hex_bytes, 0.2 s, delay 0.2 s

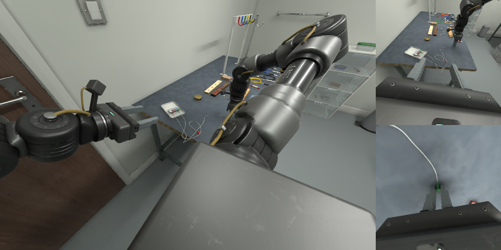R 257 485 579, 0 100 0, 52 0 85, 13. L -130 247 307, 53 39 76, 77 15 -62, 60. Camera 498, 0 69 72, 100 0 0

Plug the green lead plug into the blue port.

800800800800800800BA6800800800800800800739
